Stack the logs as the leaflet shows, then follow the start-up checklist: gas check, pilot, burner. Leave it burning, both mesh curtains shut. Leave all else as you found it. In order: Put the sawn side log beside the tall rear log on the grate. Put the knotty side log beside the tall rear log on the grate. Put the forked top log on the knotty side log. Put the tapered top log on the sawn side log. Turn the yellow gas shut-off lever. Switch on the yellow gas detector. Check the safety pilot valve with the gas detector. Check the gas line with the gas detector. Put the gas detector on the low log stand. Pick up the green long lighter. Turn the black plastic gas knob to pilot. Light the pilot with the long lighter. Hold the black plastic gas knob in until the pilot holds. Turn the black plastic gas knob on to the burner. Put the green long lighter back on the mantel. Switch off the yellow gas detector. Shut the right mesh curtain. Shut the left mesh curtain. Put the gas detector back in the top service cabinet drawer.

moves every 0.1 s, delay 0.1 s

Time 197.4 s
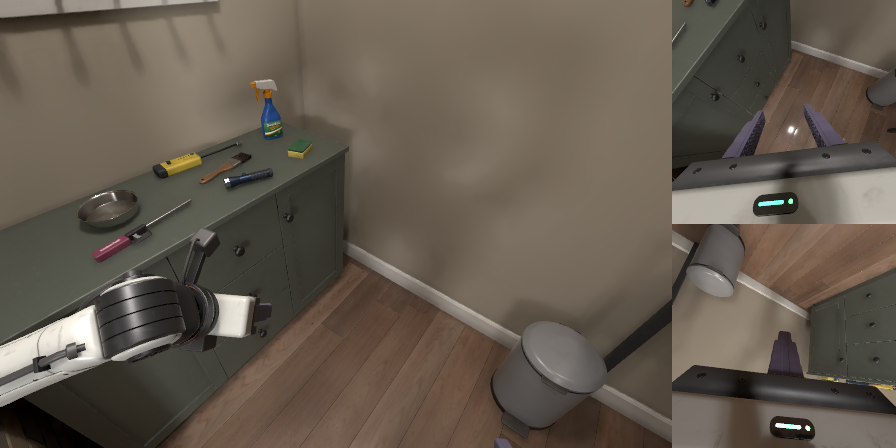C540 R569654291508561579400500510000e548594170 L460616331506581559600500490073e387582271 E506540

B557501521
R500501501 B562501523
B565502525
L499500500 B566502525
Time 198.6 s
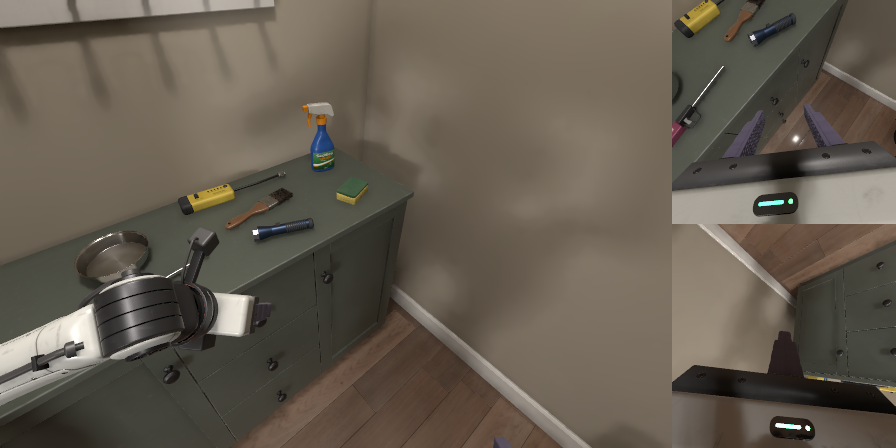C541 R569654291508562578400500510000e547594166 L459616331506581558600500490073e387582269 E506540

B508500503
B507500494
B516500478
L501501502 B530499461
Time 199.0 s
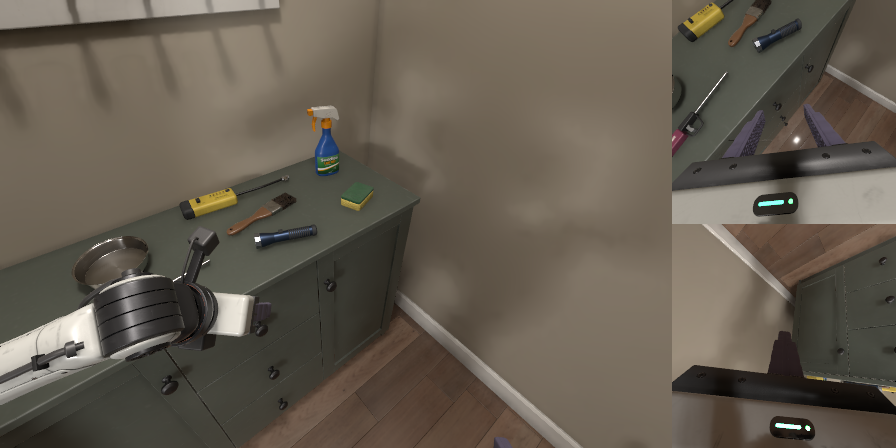C540 R569654291508561579400500510000e547594168 L460615332506581559600500490073e388582273 E506540

R501502502 B542498448
L502501502 B549497440
R501500500 B552497436
B550497438
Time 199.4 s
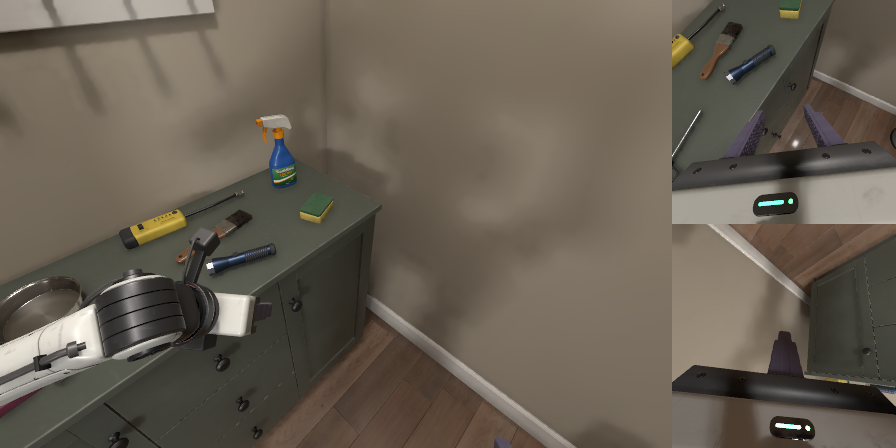C540 R569654291508561579400500510000e548594167 L460616331506581559600500490073e387582269 E506540

B544498445
B533498457
B521499473
L499498498 B508500490
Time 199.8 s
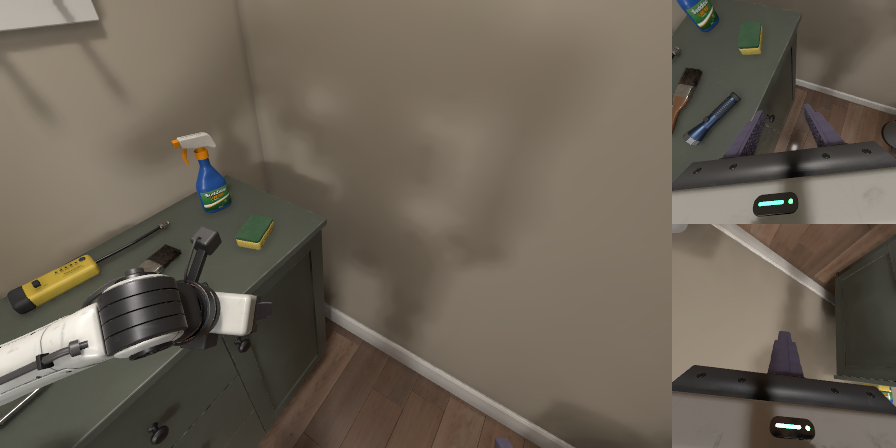C541 R569654290508562578400500510000e548594166 L460616331506581558600500490073e388582269 E506540

R499499500 L498499498
hold
hold
hold
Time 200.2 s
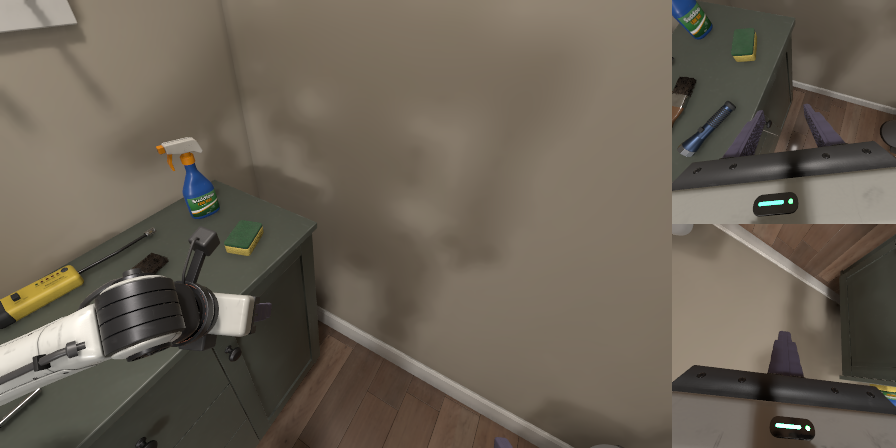C540 R569654291508561579400500510000e548594167 L460616331506581559600500490073e387582269 E506540

hold
L497499500500499500540
L485497504499496500540
L470496508498492500540
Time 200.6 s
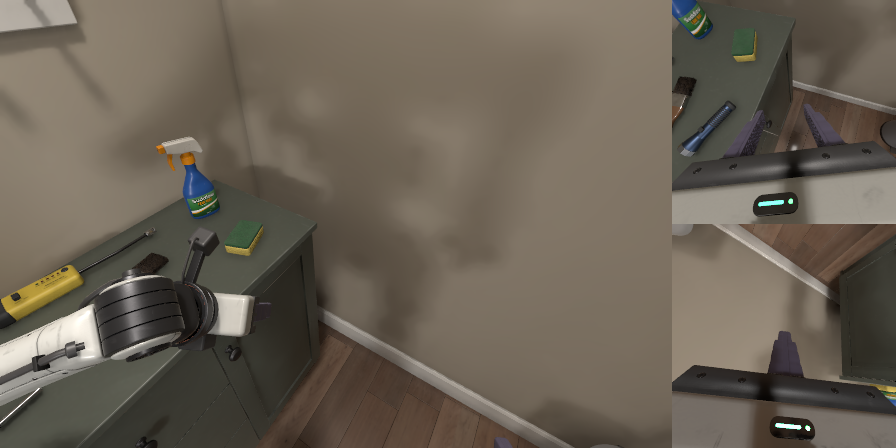C540 R569654291508561579400500510000e548594167 L459615331506581559600500491073e387582269 E506540

L457495510498488500540
L449494512498486500525
L445494512499485500500
L444495512500484501500
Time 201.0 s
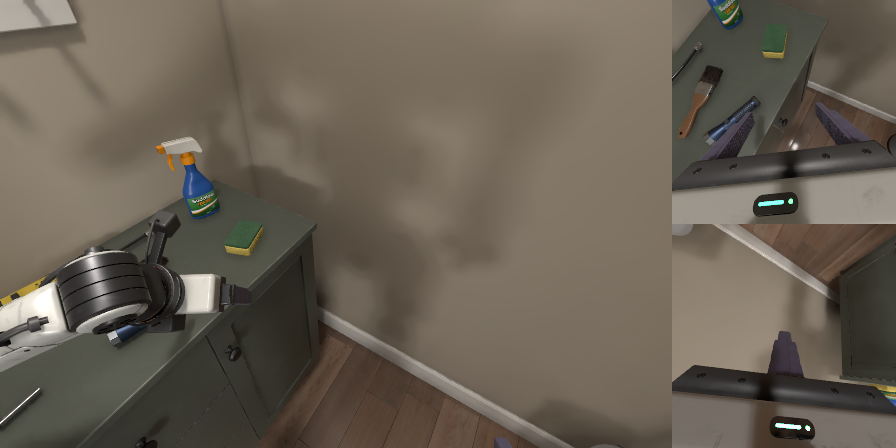C540 R569654291508561579400500510000e548594167 L442613335496582556600500507121e379575264 E506540

L443497512500484502500
L444497512501485502500e486477488
L444498512501485503500
L444499512501484502500
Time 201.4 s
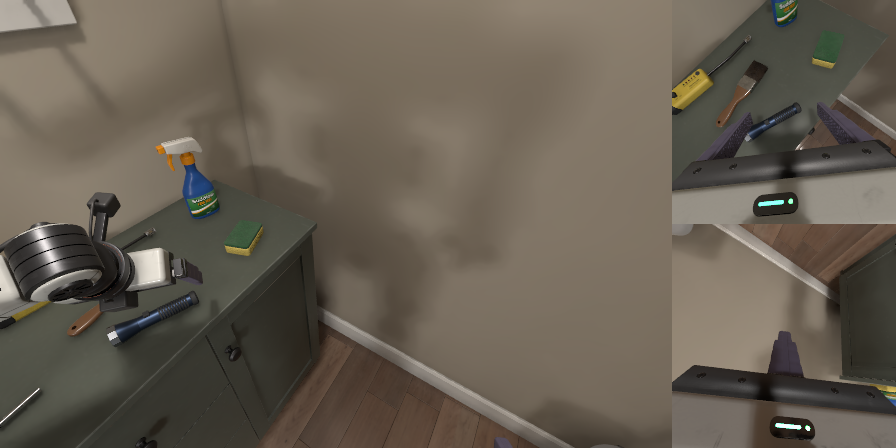C540 R569654291508561579400500510000e548594167 L417612341482582554595501530121e371566257 E506540

L444500511501485502500
L444500511501485503500
L445500512501486503500
L445501513501486503500
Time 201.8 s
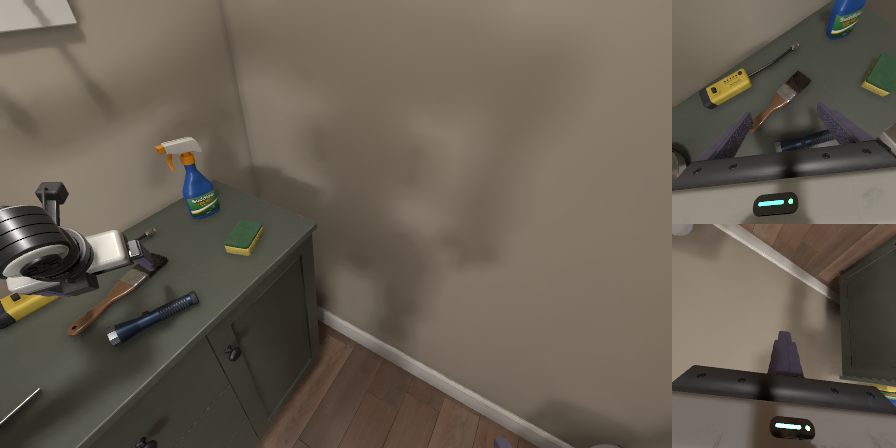C540 R569654291508561579400500510000e548594167 L392611346467581549586504552121e368560254 E506540

L445502513500487503500
L446502513500487503500
L448502513499488503500
L451502513499489502500
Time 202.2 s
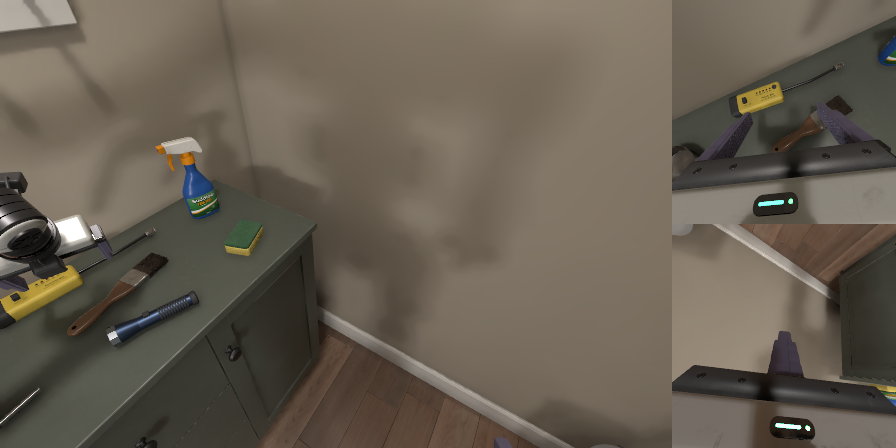C540 R569654291508561579400500510000e548594167 L368612351455579541573507568121e369560255 E506540

L460502511499492502500
L472501508499494502500
L486501504
hold
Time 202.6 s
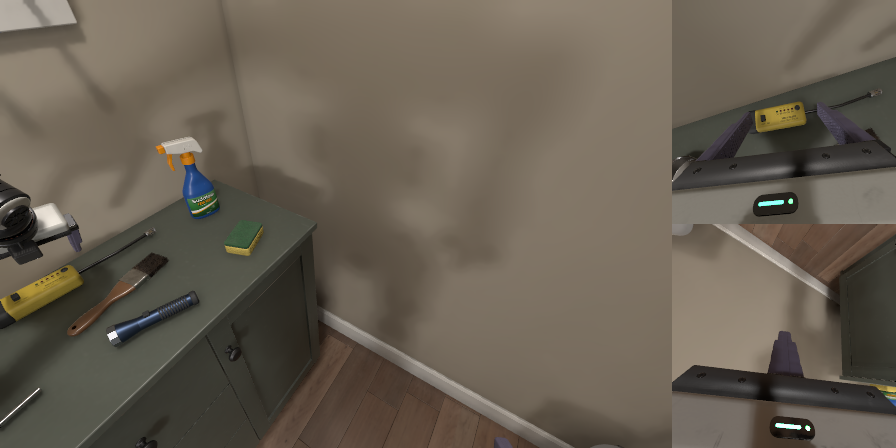C540 R569654291508561579400500510000e548594167 L350613356448579532563510577121e372564260 E506540

hold
hold
hold
L498511500
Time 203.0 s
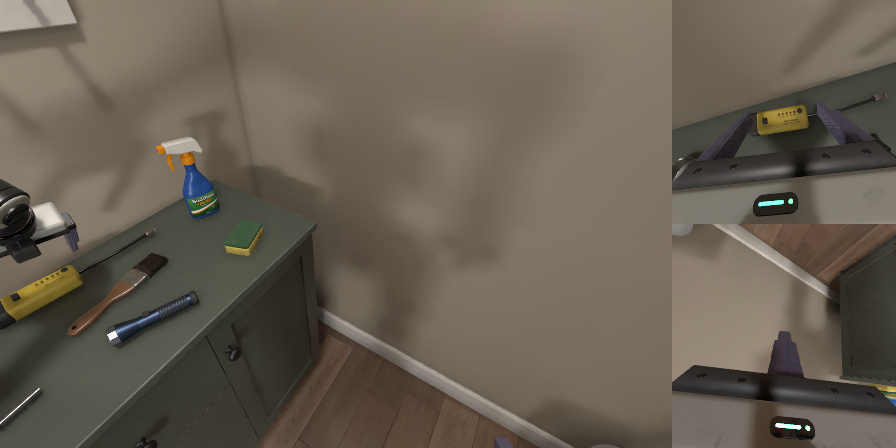C540 R569654291508561579400500510000e548594167 L349613356447579532563510577121e372564261 E506540

L495523500
L495528500e501505498
L494526500
L494520501
